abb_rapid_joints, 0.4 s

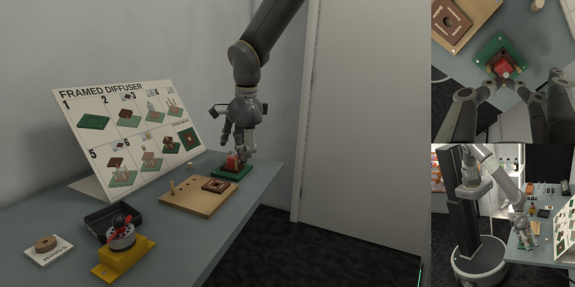R joints 50 42 29 102 -45 43 18, 576 -285 56, 11 -7 -99, 84 -52 13, 2, tips 0 -13 175, 30 102 174, 0 12 178, -30 95 177. Torso joints 764. Camera 179 242 306, 66 -68 -31, -73 -69 -2
MoveAbsJ [50.5,42.3,28.6,101.6,-44.9,42.7,17.9], vmax, fine, tool0;
g_MoveTo 2.4;
Set_thumb [0.0,-13.2,174.8];
Set_index [30.3,102.0,174.1];
Set_middle [0.0,12.5,177.8];
Set_ring [-30.3,94.6,176.6];
Set_torso [763.8];

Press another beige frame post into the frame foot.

MoveAbsJ [50.7,41.8,28.9,101.5,-44.5,43.6,17.1], vmax, fine, tool0;
g_MoveTo 13.4;
Set_thumb [0.0,-20.2,174.9];
Set_index [30.3,107.5,170.2];
Set_middle [0.0,18.4,178.0];
Set_ring [-30.3,102.1,172.7];
